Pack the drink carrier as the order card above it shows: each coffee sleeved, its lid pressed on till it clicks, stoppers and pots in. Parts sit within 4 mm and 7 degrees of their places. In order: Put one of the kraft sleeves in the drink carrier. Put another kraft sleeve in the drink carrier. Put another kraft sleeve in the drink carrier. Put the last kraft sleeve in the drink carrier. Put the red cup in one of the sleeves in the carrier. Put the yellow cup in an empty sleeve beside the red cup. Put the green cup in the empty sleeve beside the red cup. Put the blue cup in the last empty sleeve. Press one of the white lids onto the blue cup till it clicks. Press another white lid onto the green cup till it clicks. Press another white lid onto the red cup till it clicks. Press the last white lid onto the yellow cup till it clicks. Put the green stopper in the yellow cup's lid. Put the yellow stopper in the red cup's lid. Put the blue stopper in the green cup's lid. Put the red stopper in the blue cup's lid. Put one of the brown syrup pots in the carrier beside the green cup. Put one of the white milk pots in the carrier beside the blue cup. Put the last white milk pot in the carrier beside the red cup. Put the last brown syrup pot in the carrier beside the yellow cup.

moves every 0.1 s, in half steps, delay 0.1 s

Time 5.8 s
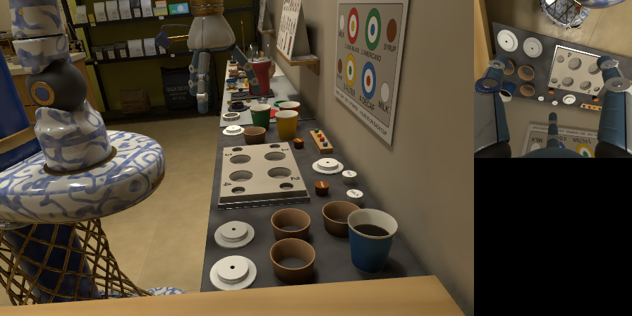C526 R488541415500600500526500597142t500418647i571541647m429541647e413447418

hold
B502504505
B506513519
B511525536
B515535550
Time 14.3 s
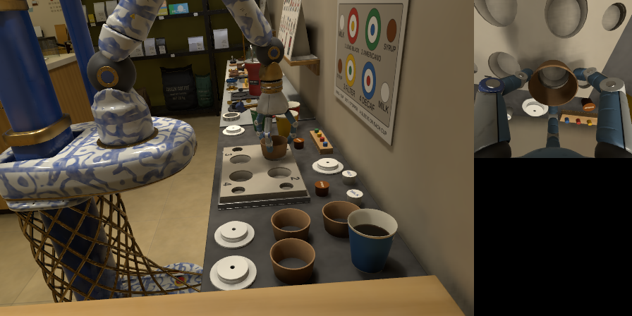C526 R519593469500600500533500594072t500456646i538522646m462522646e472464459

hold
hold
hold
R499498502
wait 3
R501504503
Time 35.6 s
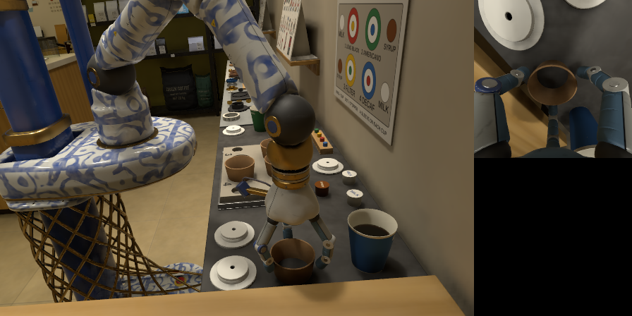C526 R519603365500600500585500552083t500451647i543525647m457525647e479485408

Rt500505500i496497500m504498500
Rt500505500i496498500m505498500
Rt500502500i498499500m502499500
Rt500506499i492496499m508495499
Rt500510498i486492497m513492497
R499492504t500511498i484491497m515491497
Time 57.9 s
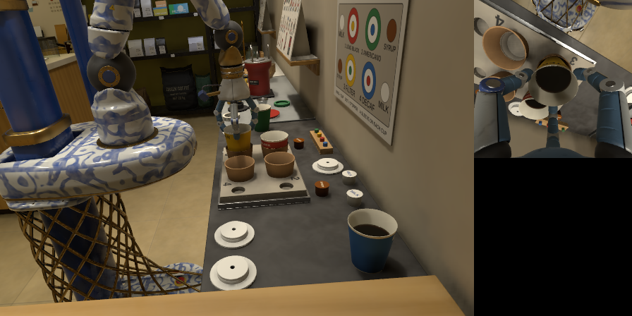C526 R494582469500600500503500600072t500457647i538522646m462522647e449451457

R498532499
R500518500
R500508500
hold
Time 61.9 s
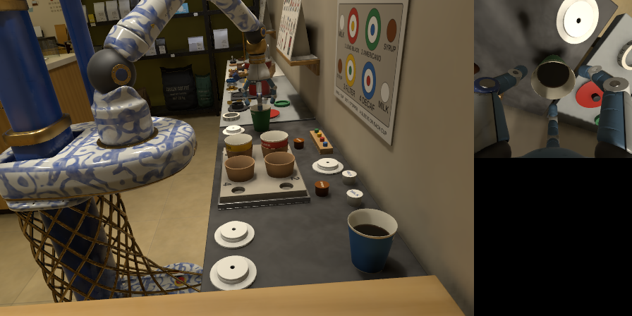C526 R513587549500600500503500600091t500447647i546526647m453527647e469479497

R500518500
R500512500
hold
hold
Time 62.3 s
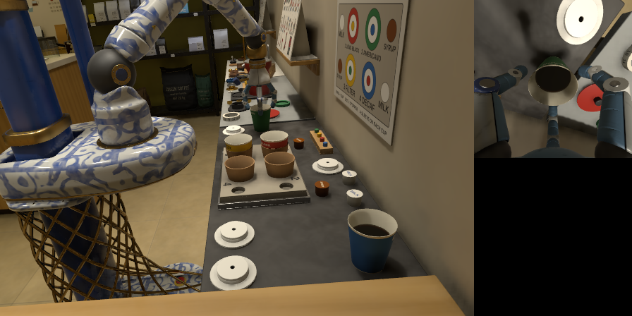C526 R513591549500600500503500600091t500447647i546526647m453527647e470481498

hold
Rt500505500i496498500m504498500
hold
Rt500505500m504498500
Rt500505500i496498500m504498500
Rt500505500i496498500m504498500
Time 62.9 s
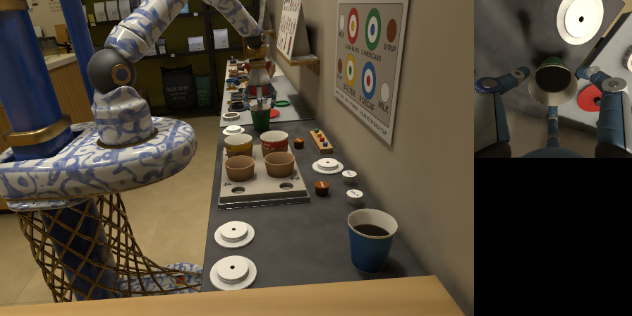C526 R513591549500600500503500600083t500451647i543525647m457525647e470481498

Rt500505500i496498500m504497500
Rt500505500i496497500m504497500
Rt500499500i496497500m500499500
Rt500502499i497498499m503498499
Rt500507498i492496498m509495498
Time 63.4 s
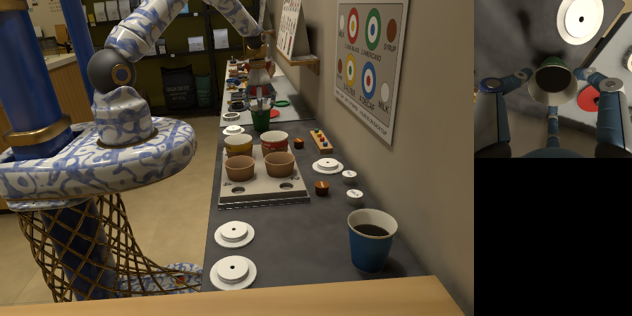C526 R513591549500600500503500600074t500455647i539522647m460523647e470481498

Rt500512498i487493497m514492497
Rt500513498i486492497m515491497
R499490496i486492497
R500476487t500511498
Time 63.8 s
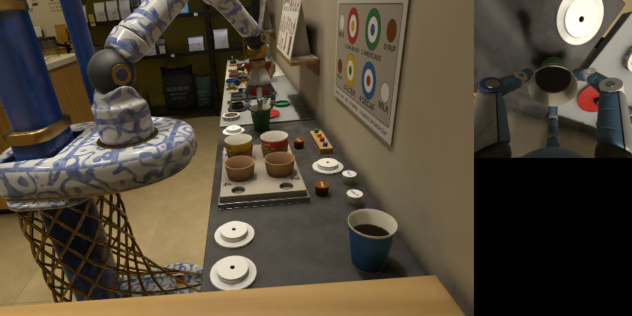C526 R513591549500600500503500600072t500457646i538522646m461523646e470481498

R502464469
R505454444
R506452424
R507454409500500500500
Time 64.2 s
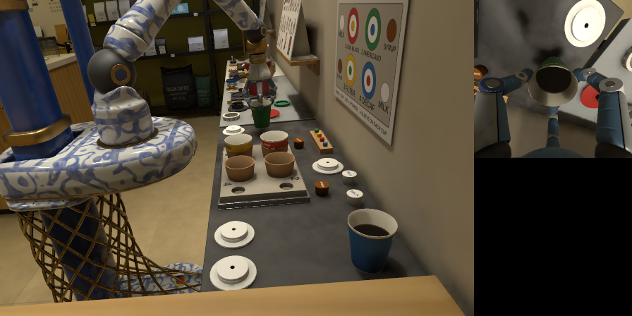C526 R513584542500600500503500600072t500457646i537522646m461523646e468475493

R506458405
R506460405
R506458405
R505458402
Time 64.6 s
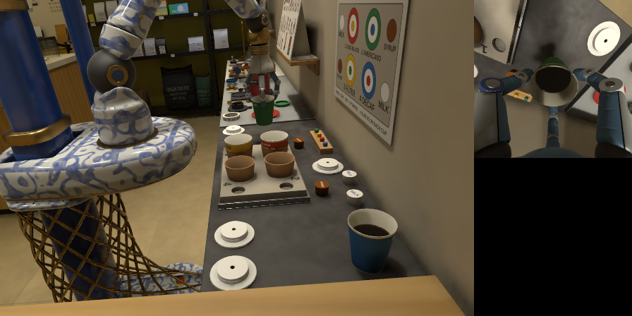C526 R515574522501600501503499600072t500457646i537522646m461523646e464464479

R505460402
R507462403
R507466403
R508472401
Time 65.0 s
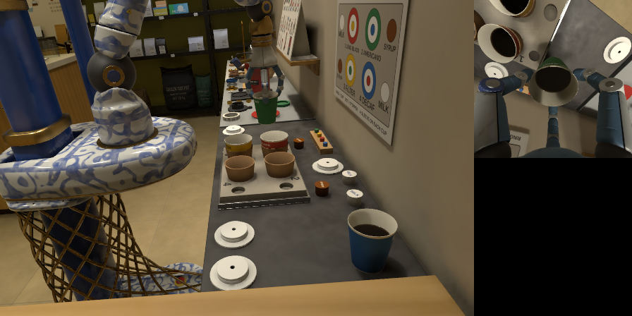C526 R516566500501600501503499600072t500457646i537522646m461523646e458457467

R506480398
R506486398
R507490396
R507496396
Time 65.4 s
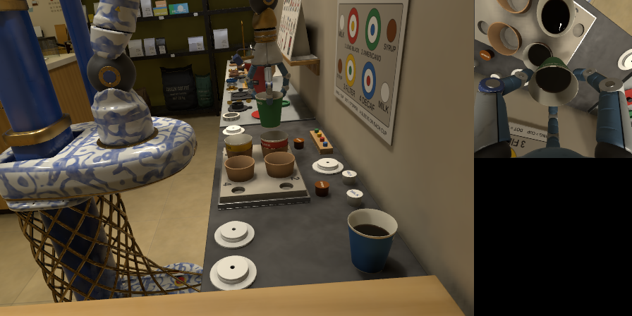C526 R518561477501600501503499600072t500457646i537522646m461523646e453453458

R506502398
R507508403
R506516417e515504486
R504524436e520508492
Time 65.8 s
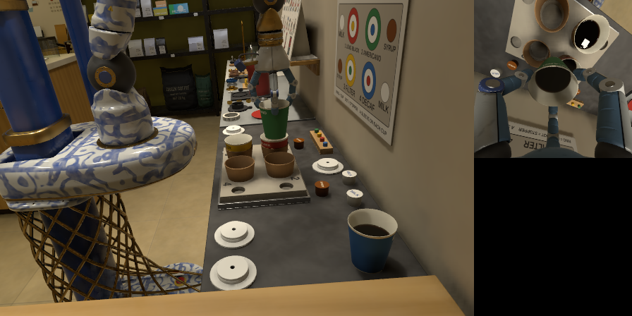C526 R520562455500600501503499600072t500457646i537522646m461523646e453453452

R502530458
R500532477
R501522490
R501510496
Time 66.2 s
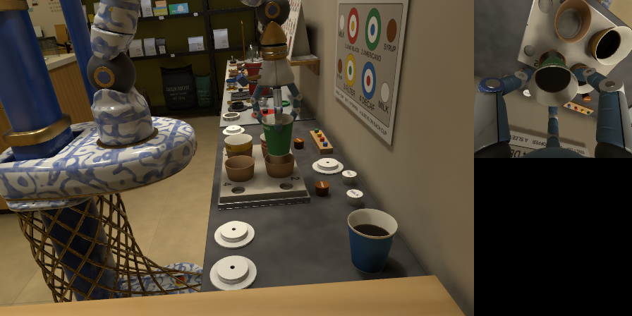C526 R520568444500600500503500600072t500457646i537522646m461523646e457455450

hold
hold
hold
hold
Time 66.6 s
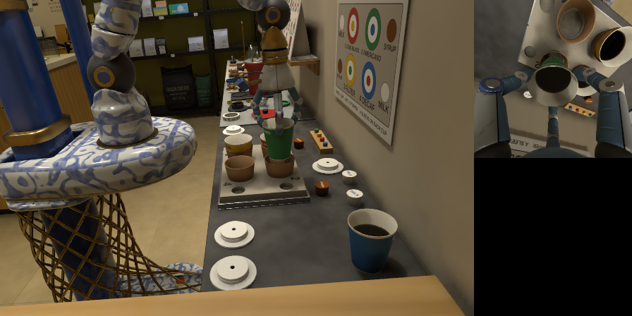C526 R521570444500600500503500600072t500457646i537522646m461523646e458455450

R498514499
R497532497
R497550497
R498560499
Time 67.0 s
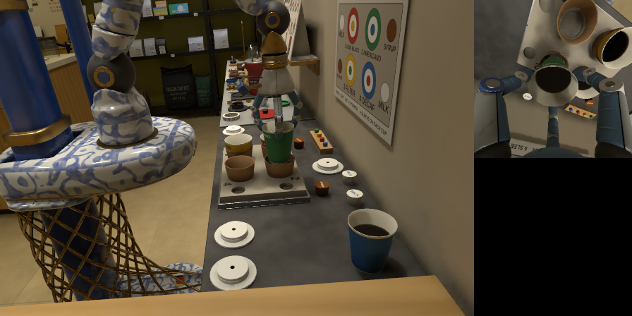C526 R520573444500600500503500600072t500457646i537522646m461523646e460456450

R499558502
R499548502
R498534499500500500500
R498518499
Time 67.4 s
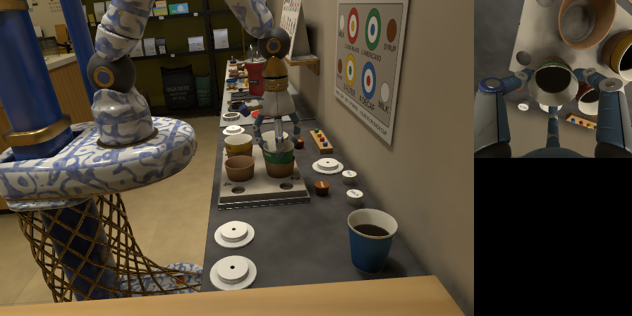C526 R520586444500600500503500600072t500457646i537522646m461523646e469461449

R500506500
R500500500
hold
hold
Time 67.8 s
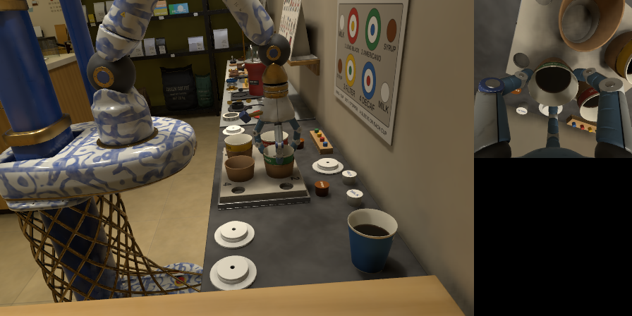C526 R520589444500600500503500600072t500457646i537522646m461523646e470462449

Rt500506499i493495499m507495499
Rt500501500i500500501m501500500
Rt500499500i501500500m499500500
Rt500498500i501501500m499501500
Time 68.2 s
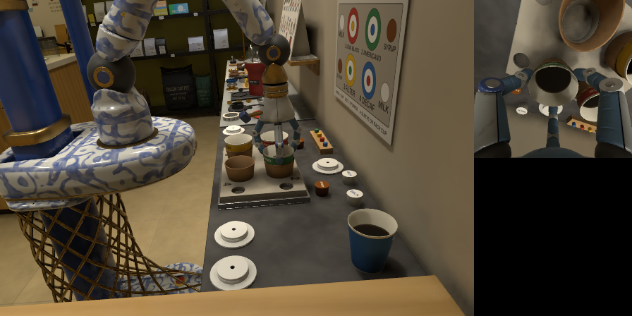C526 R520589444500600500503500600073t500456646i538522647m461523646e470462449

Rt500498500i501501500m498501500
Rt500497500i502501500m498501500
Rt500492500i508504500m493504500
Rt500492500i507504500m494503500
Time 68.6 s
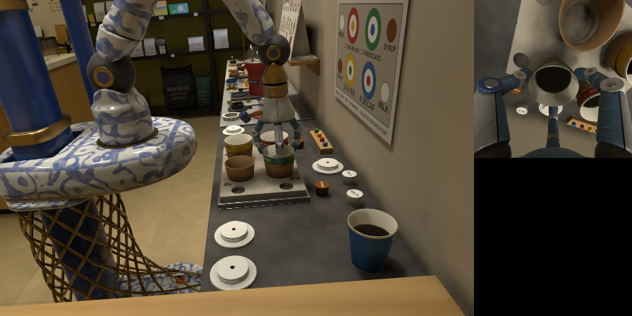C526 R520589444500600500503500600077t500454646i540523647m459524646e470462449

hold
hold
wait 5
R500498500
R500488500
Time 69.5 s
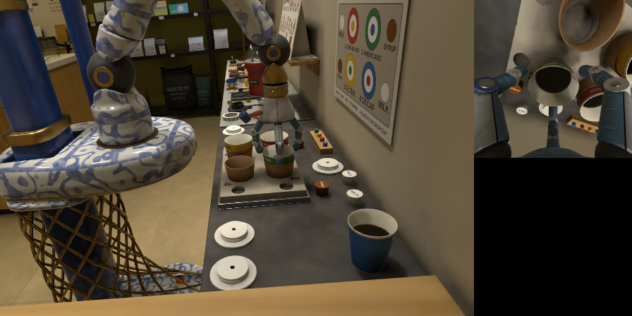C526 R520589444500600500503500600092t500446646i547527647m453527646e470462449

R500472500
R501462496
R506462489
R513470471
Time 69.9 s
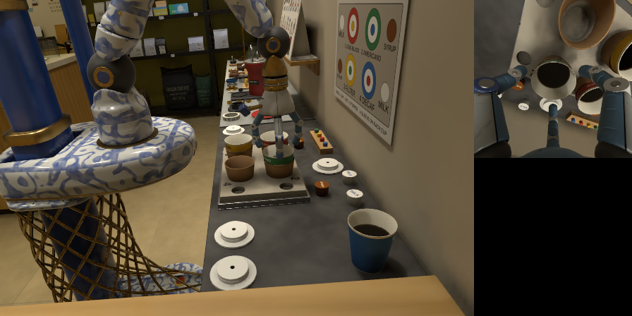C526 R520584443500600500503500600092t500446646i547527647m453527646e467460449

R523480447
R533488425
R538496410
R541502402
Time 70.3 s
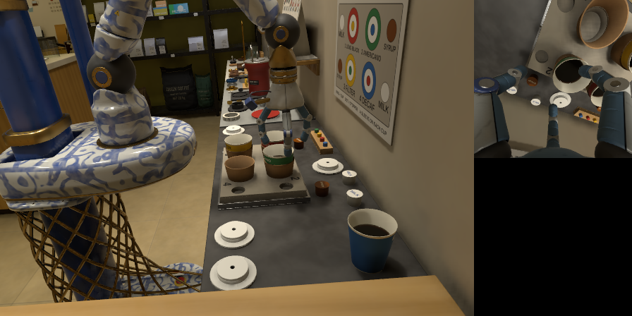C526 R525579432500600500503500600092t500446646i547527647m453527646e467460444

R542504398
R542504400e536536460
R541504402
R541504402
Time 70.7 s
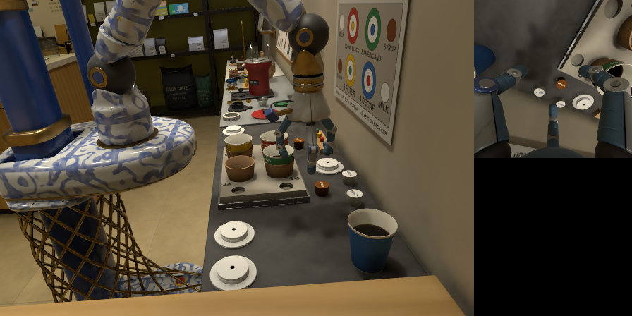C526 R535579410500600501503499600092t500446646i547527647m453527646e475468434

R542504400
R542504400
R542506400
R540508404
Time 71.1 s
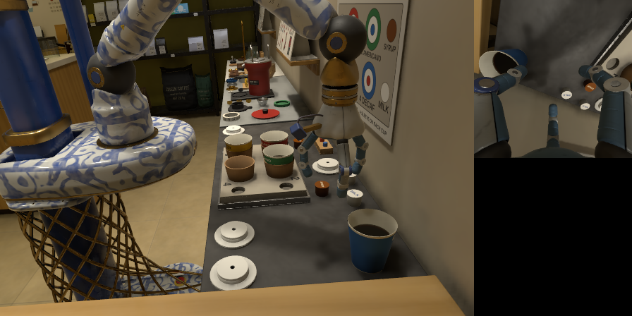C526 R544580388500600501503499600092t500446646i547527647m453527646e482479423

R537510413
R530514434
R518516460
R510514482
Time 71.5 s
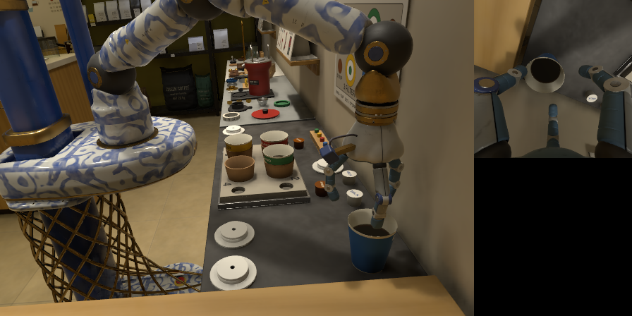C526 R552582369500600501503499600092t500446646i547527647m453527646e488496411

R504506495
hold
hold
hold
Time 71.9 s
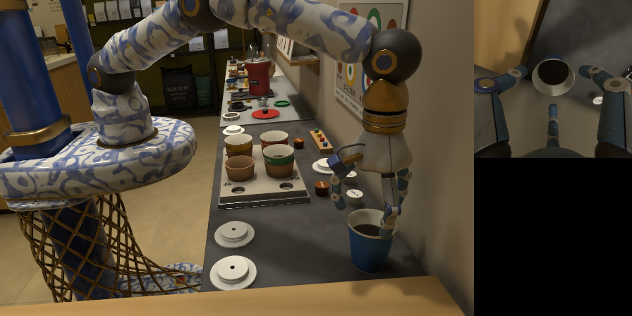C526 R554584367500600500503500600092t500446646i547527647m453527646e488499410

hold
R500510500500498500500
R500522500
R500526500
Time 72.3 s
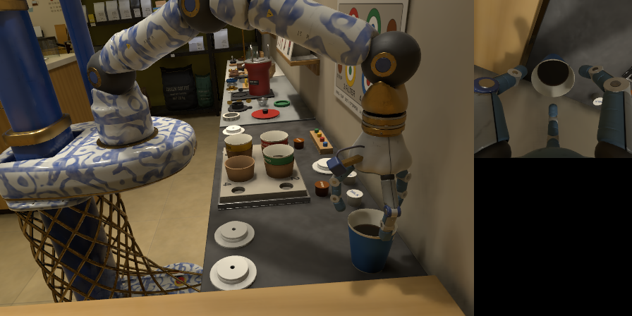C526 R554586367500600500502500600092t500446646i547527647m453527646e488499410

R497524501
R498518499
R500512500
hold
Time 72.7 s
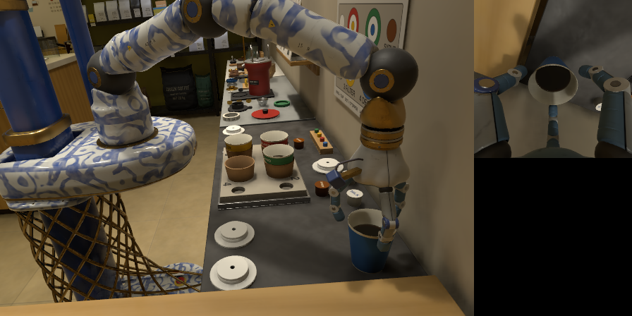C526 R553590367500600500502500600092t500446646i547527647m453527646e489501409

hold
hold
Rt500506500i496498500m504497500
hold
Ri496498500m504497500
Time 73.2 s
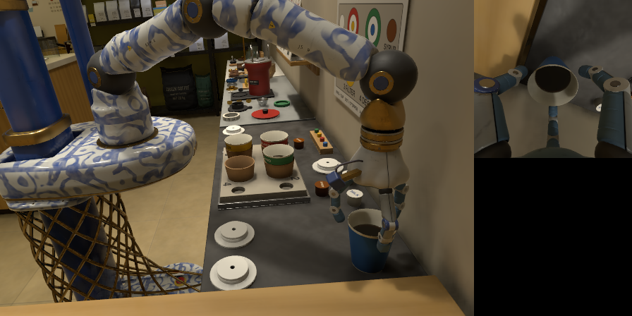C526 R554591367500600500502500600088t500449646i545526647m455526646e489502409

Rt500505500i496497500m505498500
Rt500505500i496497500m505498500
Rt500505500i496497500m504498500
Rt500500501i496497500m504497500
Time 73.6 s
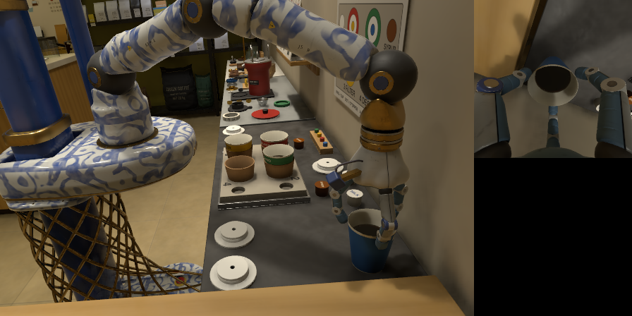C526 R554591367500600500502500600077t500455646i541523647m460523646e489502409

R500500500t500499500i496498500m504497500
Rt500503500m503498500
Rt500509498i492496498m508496498
Rt500513498i486492497m514492497
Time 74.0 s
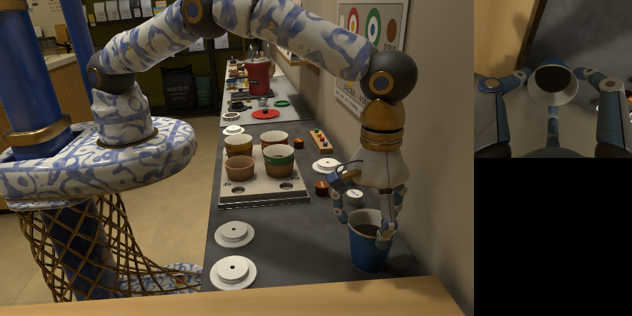C526 R554591367500600500502500600074t500455647i539522647m461522647e489502409

Ri485491497m515491497
R499492504i485492497
R495482509
R483470524m514492497
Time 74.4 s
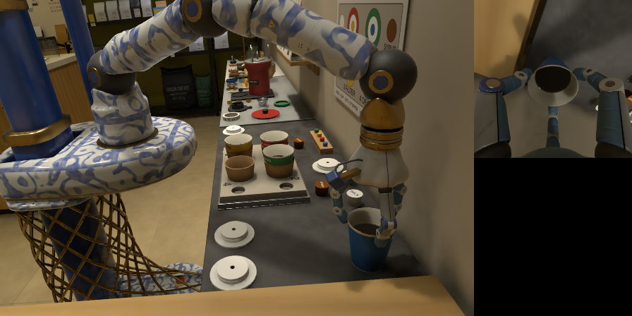C526 R553590367500600500502500600072t500456646i538522647m462522646e489501409

R466464543
R453464560
R446468570499498502500e467416550
R442470575e464422553
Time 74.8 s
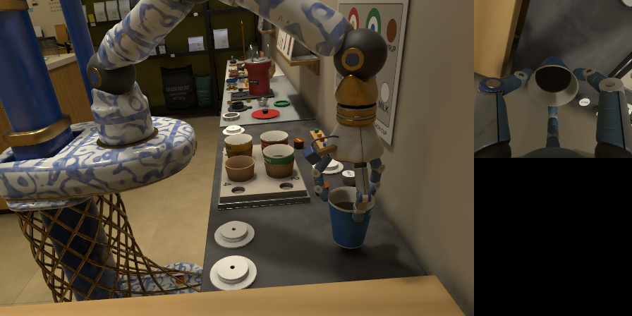C526 R545583378501600500502500600071t500456646i538522647m462522646e484486415

R440472579
R441474577502498501500
R441474577
R440474579501498503500m515493497
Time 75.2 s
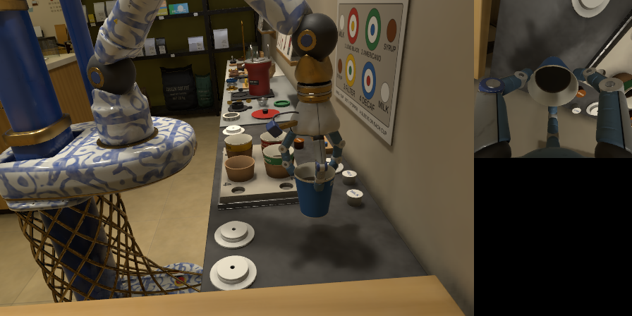C526 R532578395501600499500501600071t500456646i538522647m462522646e475470426

R440474579501498503500
R443474577
R443474577501498503500
R440476579
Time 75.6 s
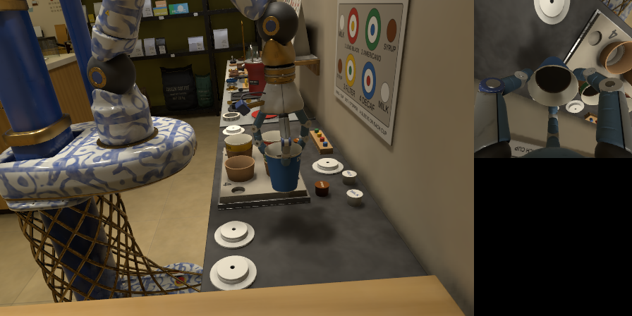C526 R519572412501600499499501600071t500457646i538522647m462522646e462459436

R440478579
R440480579502498501500
R440484579
R444492574501498503500
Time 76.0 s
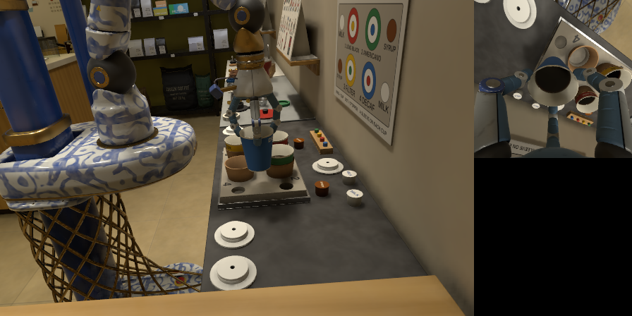C526 R505568429501600499498501600071t500457646i538522647m462522646e448451444

R453500566
R464508549
R477514528
R492512512
